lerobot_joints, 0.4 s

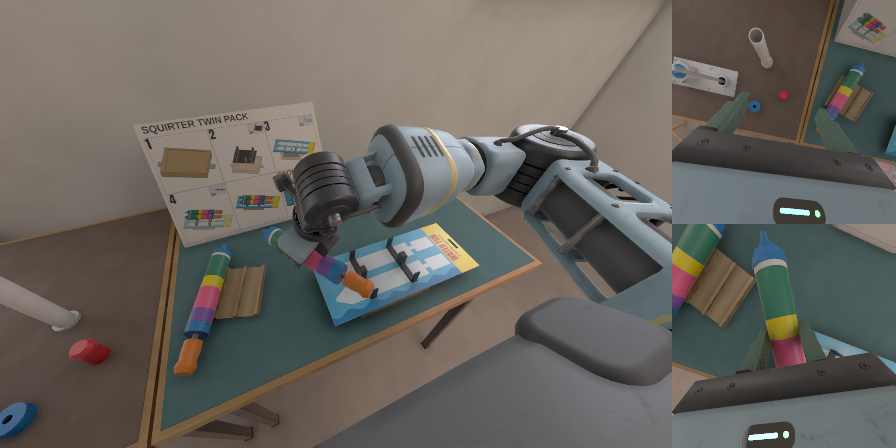R joints 122 33 -89 119 -110 82 53, 498 -76 104, 35 13 -93, 54 -83 9, 39. L joints 143 67 -81 125 -90 100 56, 465 322 271, 40 7 -91, 1 -100 -7, 93. Torso joints 324. Base. Head -22 45. Camera 216 -31 464, 65 -27 -71, -38 -93 0
{"right_j1.pos": 121.8, "right_j2.pos": 32.9, "right_j3.pos": -88.5, "right_j4.pos": 118.7, "right_j5.pos": -109.9, "right_j6.pos": 82.3, "right_j7.pos": 53.0, "right_grip.pos": 36, "left_j1.pos": 143.3, "left_j2.pos": 67.5, "left_j3.pos": -80.6, "left_j4.pos": 124.9, "left_j5.pos": -89.7, "left_j6.pos": 99.5, "left_j7.pos": 56.1, "left_grip.pos": 84, "t1.pos": 323.8, "forward.pos": 0.0, "left.pos": 0.0, "turn_left.pos": 0.0, "pan.pos": -22.3, "tilt.pos": 45.2}

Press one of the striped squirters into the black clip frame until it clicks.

{"right_j1.pos": 121.4, "right_j2.pos": 44.7, "right_j3.pos": -86.9, "right_j4.pos": 121.5, "right_j5.pos": -101.7, "right_j6.pos": 74.6, "right_j7.pos": 26.9, "right_grip.pos": 27, "left_j1.pos": 143.3, "left_j2.pos": 67.5, "left_j3.pos": -80.7, "left_j4.pos": 124.9, "left_j5.pos": -89.7, "left_j6.pos": 99.5, "left_j7.pos": 56.1, "left_grip.pos": 84, "t1.pos": 323.9, "forward.pos": 0.0, "left.pos": 0.0, "turn_left.pos": 0.0, "pan.pos": -22.3, "tilt.pos": 45.2}
